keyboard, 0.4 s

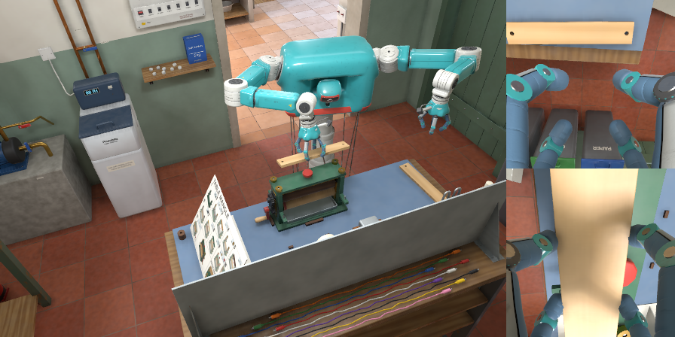R 150 1004 1170, 8 98 -17, -41 -12 -90, 68, tips 0 -40 124, 44 0 126, 0 41 123, -40 0 123. L 650 983 1260, 0 100 0, -92 0 40, 51, tips 0 32 123, 32 0 123, 0 -32 123, -32 0 123. Base. Camera 1292, -6 67 74, 100 8 0

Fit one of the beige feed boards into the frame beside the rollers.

R> a5 f19 w5 x17 thumb 0 14 -4 index -22 0 -6 middle 0 -17 -11 ring 14 0 -9 L> x1 B -4 1 -1.0
